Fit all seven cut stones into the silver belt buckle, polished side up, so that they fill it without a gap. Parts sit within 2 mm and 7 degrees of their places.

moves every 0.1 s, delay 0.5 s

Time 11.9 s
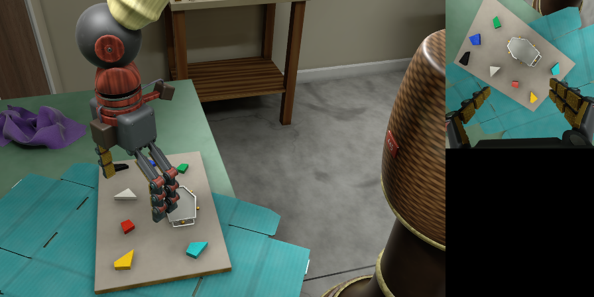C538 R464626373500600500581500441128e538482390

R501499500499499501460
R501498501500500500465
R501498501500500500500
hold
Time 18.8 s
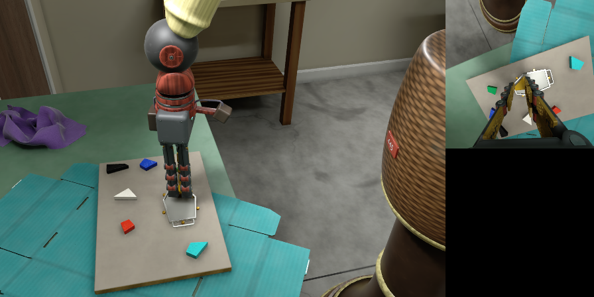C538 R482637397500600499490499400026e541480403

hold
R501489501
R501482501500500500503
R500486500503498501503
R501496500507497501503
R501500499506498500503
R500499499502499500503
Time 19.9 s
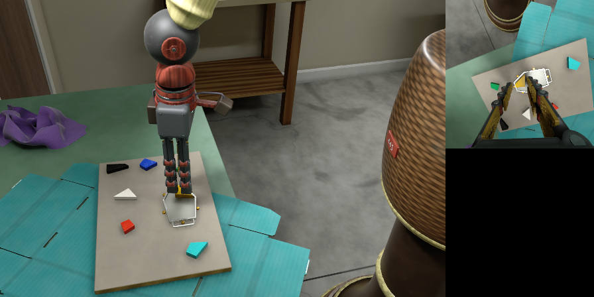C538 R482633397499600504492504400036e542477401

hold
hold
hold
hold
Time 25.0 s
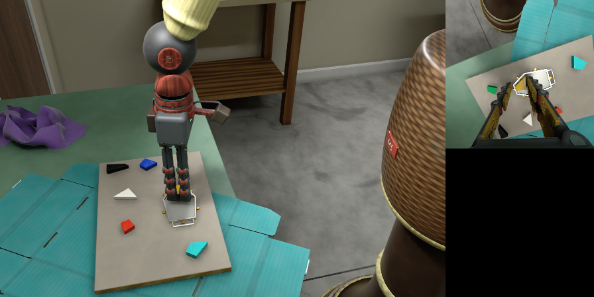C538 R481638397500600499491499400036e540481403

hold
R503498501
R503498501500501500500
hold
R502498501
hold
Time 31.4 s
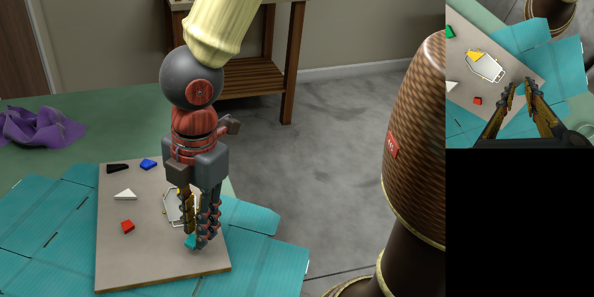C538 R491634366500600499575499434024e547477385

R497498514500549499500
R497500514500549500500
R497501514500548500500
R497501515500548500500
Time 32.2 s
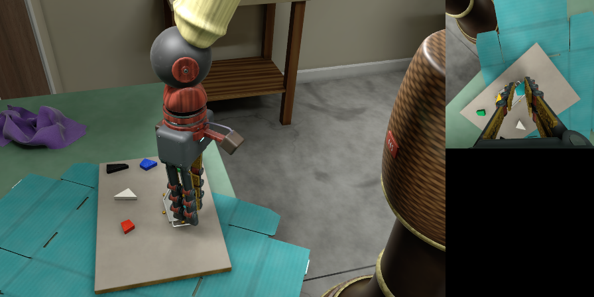C538 R487633377500600499446499416024e545476392

R499500508500528500500
R500501505500517500500
R501500503500508500500
hold
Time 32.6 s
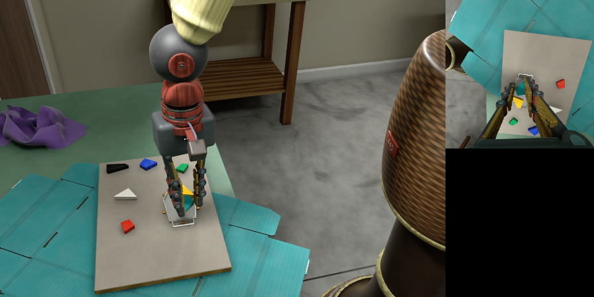C538 R486634383500600499404500473024e543477395

hold
hold
R501500501
R501502501
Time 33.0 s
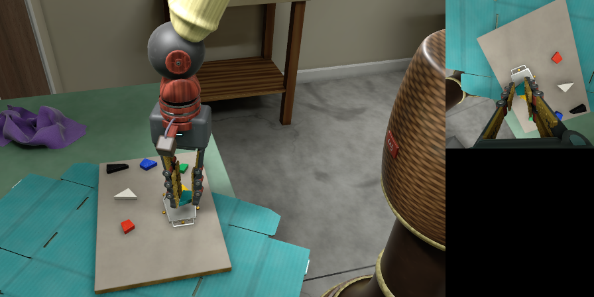C538 R485635387500600499401500517024e543478397

R501503500
R501503500
R501502501
R501501501
R501500501
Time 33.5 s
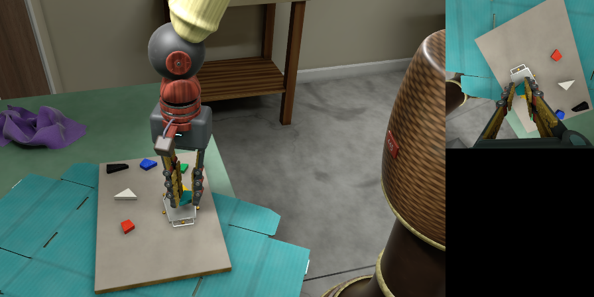C538 R485635387500600499402500519024e542478397

R502500501
hold
hold
hold
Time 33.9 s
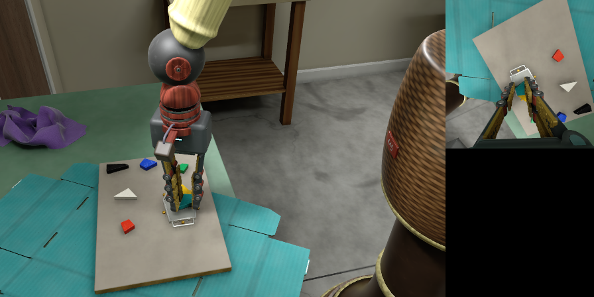C538 R485637387500600499402500519024e542479397

R501499501500500500510
R501499501500500500507
hold
hold
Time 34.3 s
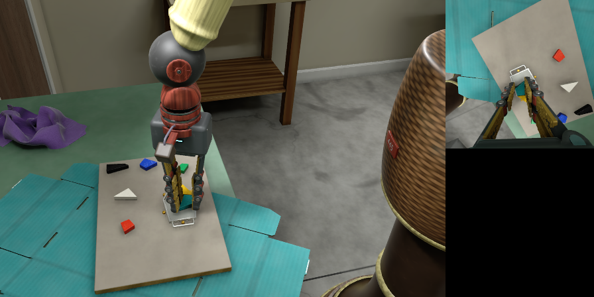C538 R485638387500600499402500519024e541480397

hold
R501498501
hold
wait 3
R501492501
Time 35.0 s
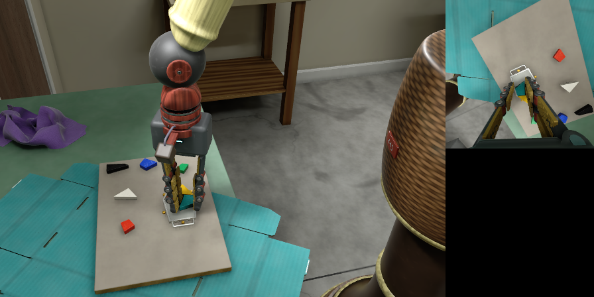C538 R485638387500600499402500519031e541480397

R500487501500499500500
R492488497500494500500
R482493492500487500503
R468492486500477500500
R458490482500470500500
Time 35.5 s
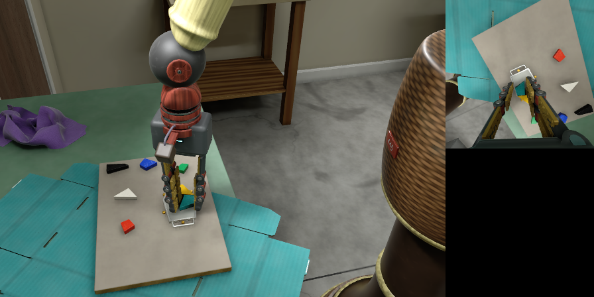C538 R485638387500600499402500519031e541480397

R457494482500469501500
R464500485500473501500
R475502490500481501500
R486502494499489501500
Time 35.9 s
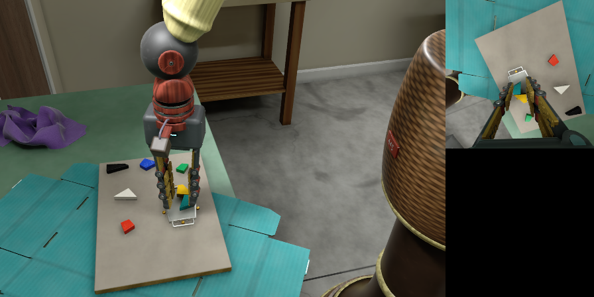C538 R481634385500600499400500509031e541479396

R495501498499495501500
hold
hold
R502498501500500500500
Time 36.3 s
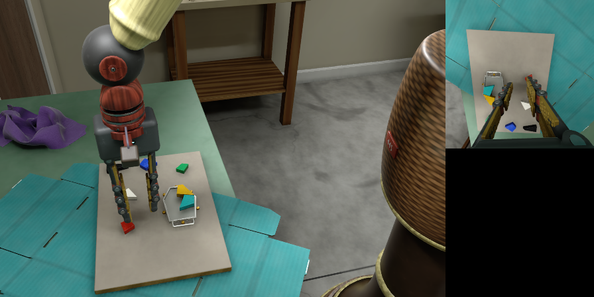C538 R463633378501600500406501467034e535487392

hold
R501499500
R501503500
R501507500
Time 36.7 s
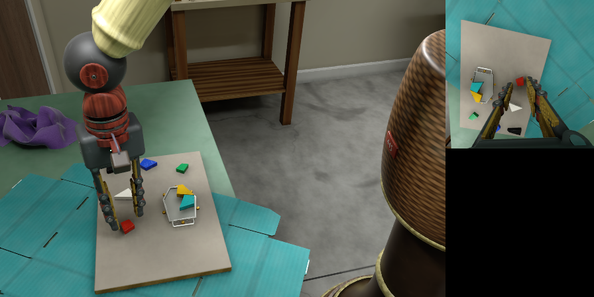C538 R459634376500600499410500457034e533490392

R502509501
R501507501
R501503501
hold
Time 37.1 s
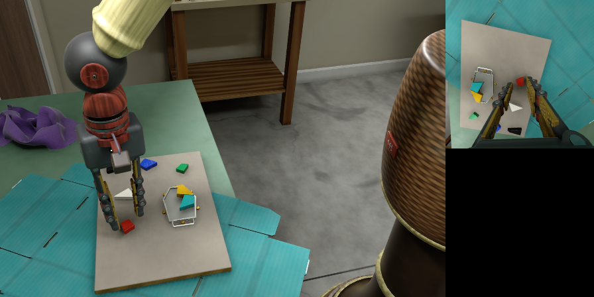C538 R459634376500600499410500456034e533491392

R501498501500500501484
hold
hold
hold
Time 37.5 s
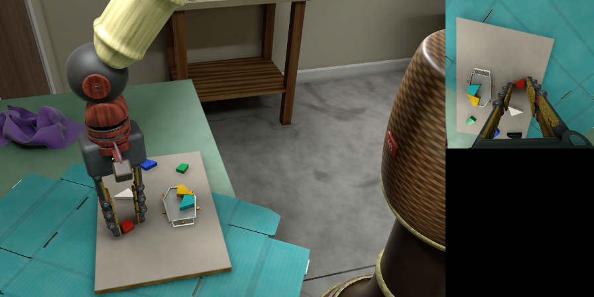C538 R459638376501600499410500457034e532494391

hold
hold
hold
hold
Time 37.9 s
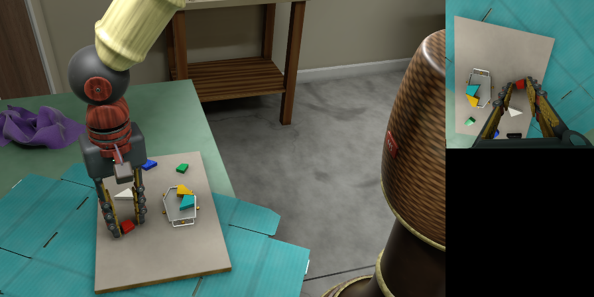C538 R459639376500600499410500457034e532494391

hold
R501498500500500500497
hold
hold
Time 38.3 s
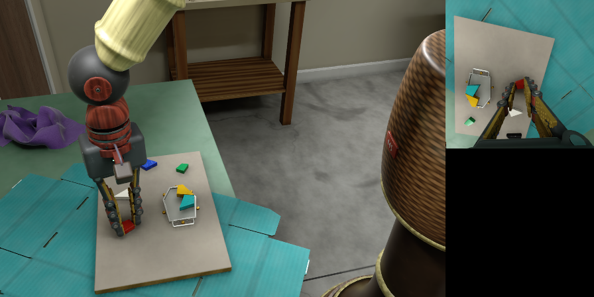C538 R459639376500600499410499457021e532494391

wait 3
R502492501
R502486502500498500500
R506486503500490500500
R513491505500480500500
R520493507500467500500
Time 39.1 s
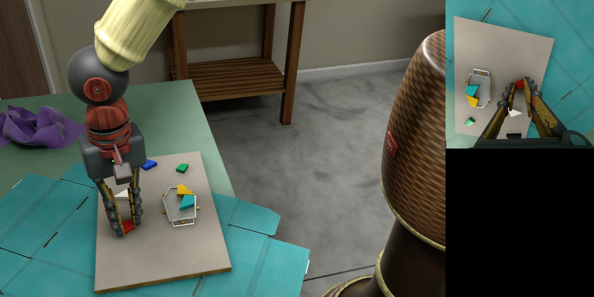C538 R459639375500600499410500457020e532494391

R525493508500456500500
R528496509500451500500
R528498509500451500500
R526502509500454500500
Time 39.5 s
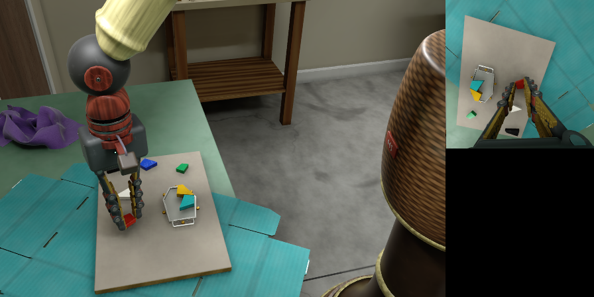C538 R460635376500600499415500447020e533490391

R522503508500460500500
R516503506500471499500
R510502504500483499500
R506501502500492500500
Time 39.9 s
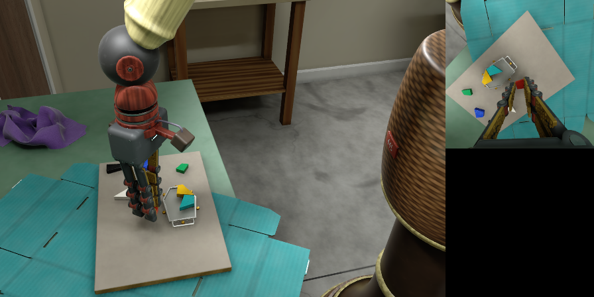C538 R471633379500600499464499407020e538484393

hold
R501497501
hold
hold
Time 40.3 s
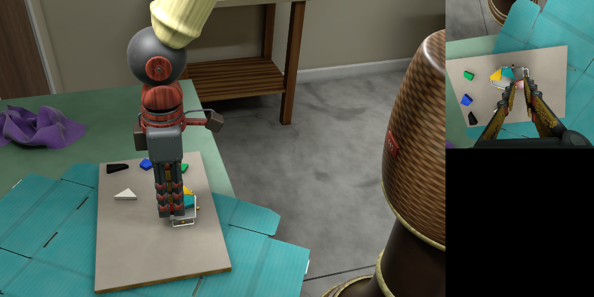C538 R479635382500600499516499401020e540481394

hold
hold
R500498500
hold
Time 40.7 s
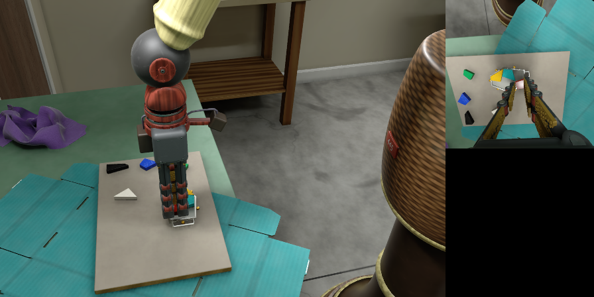C538 R480635382500600499520499402020e541480394

R501498501
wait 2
R501499501
R501501501
R501503501
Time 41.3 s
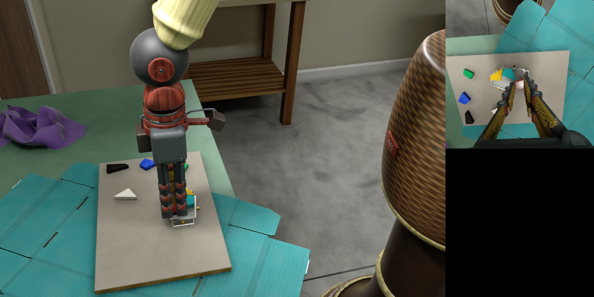C538 R479635382500600499520499402020e541480394

R501503501
R501503501
R501502501
R501501500
hold
R501499500
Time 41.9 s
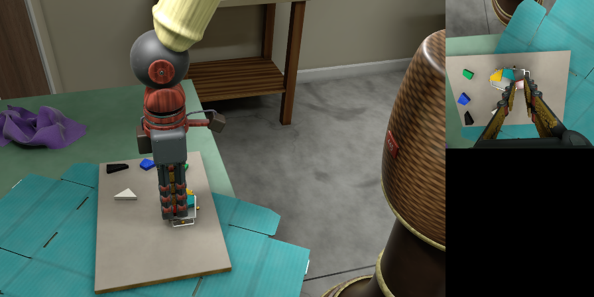C538 R479636382500600499520499402020e540481394

hold
hold
hold
R501498501500500500507
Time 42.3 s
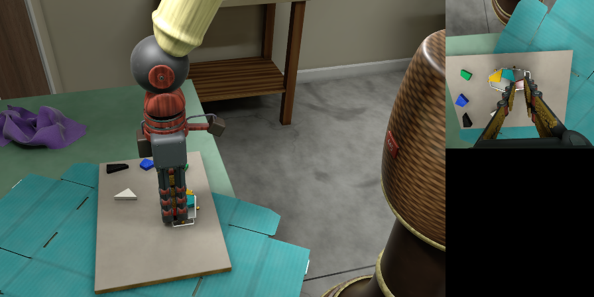C538 R479638382500600499520499402020e540482394

hold
hold
hold
hold
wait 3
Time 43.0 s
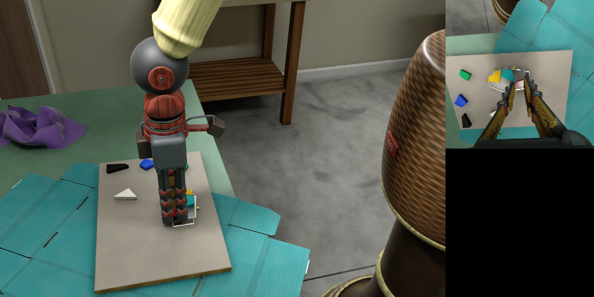C538 R479638382500600499520499402020e539483394

R501492501
R500486502
R492488506500502500500
R484493512500505500510
R470493519500508500500
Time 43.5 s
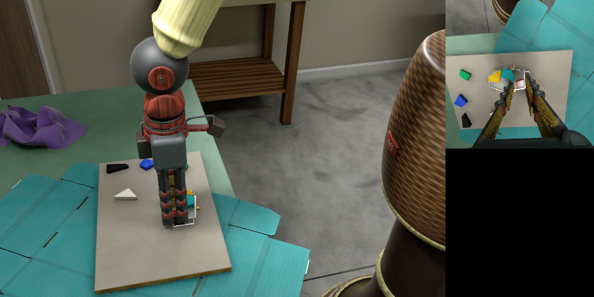C538 R479638382500600499520499402028e540483394

R461491524500510500500
R459494525500510500500
R465500522500509500500
R477503515500507501500
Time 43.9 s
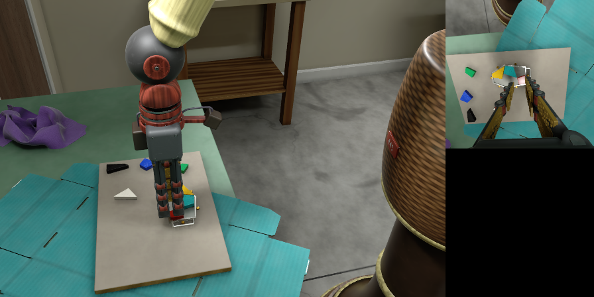C538 R477634383500600499518499402028e540481395

R487502509500504501500
R495500504
hold
R502499501
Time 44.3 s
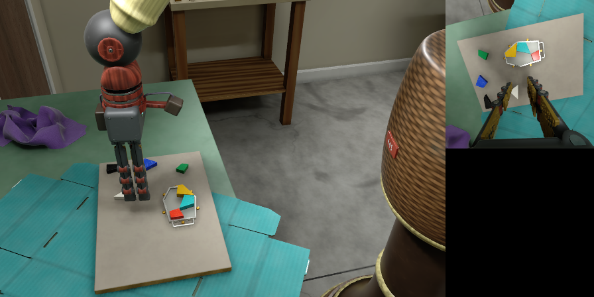C538 R460633393501600499504499400038e534486401

hold
hold
hold
R501503500
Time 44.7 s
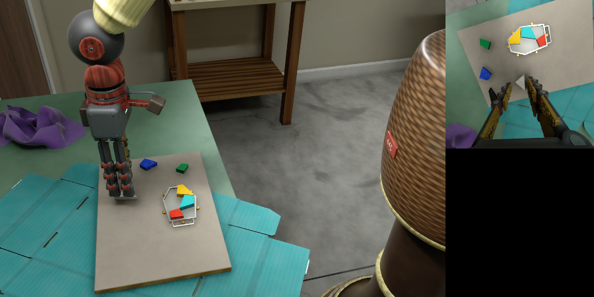C538 R454634396501600499498499400038e531491403

R501508500500501500500
R501509500
R501506500
R501503501
hold
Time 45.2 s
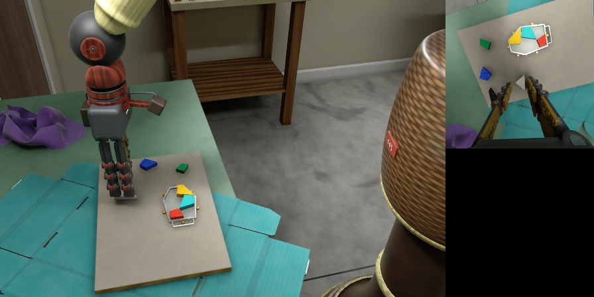C538 R455634396500600499498499400038e531491403

hold
R502498501500500501485
hold
R501498500500500500500
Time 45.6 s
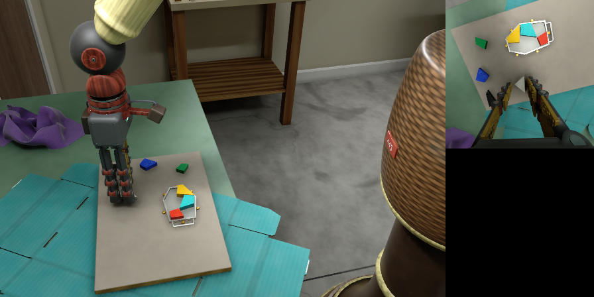C538 R454638396500600499498499400038e530494403

hold
hold
hold
hold
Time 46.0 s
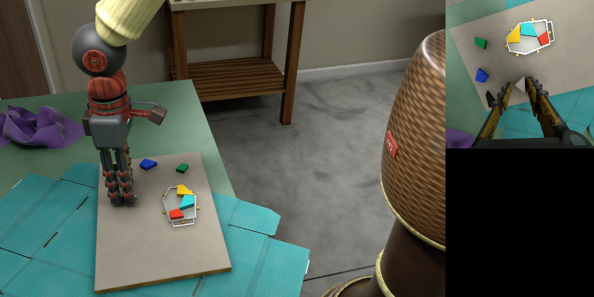C538 R454639396500600499498499400038e530495403

R502499502500500500497
hold
hold
hold
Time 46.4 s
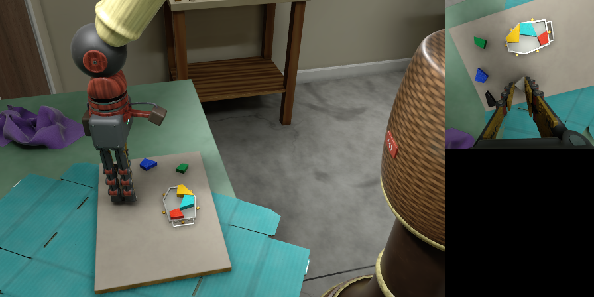C538 R454639396500600499498499400025e530495403

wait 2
R501492501
R503487501500501500500
R509486499500508500500
R520489497500518500500
R532490496500531500500
R541491495500540500500
R543497495500541499500
